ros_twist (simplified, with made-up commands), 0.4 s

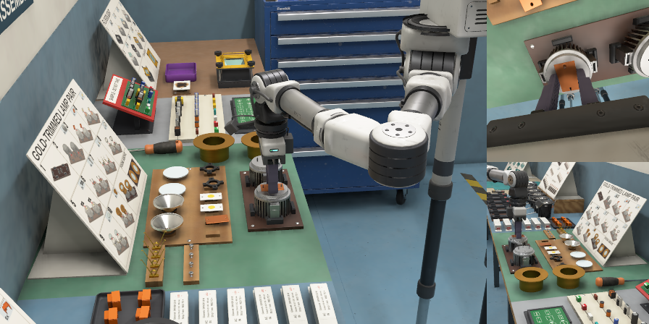R 571 -12 78, -1 0 -100, -5 -100 1, 29. Base. Camera 766 1242 741, -10 -90 -43, -99 12 -2

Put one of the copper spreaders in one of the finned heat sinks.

twist: {linear: {x: 0.000, y: 0.000, z: -0.001}, angular: {x: 0.00, y: 0.00, z: 0.01}}
gripper: {position: 0.044}
cmd_vel: {linear: {x: 0.000, y: 0.000}, angular: {z: 0.000}}
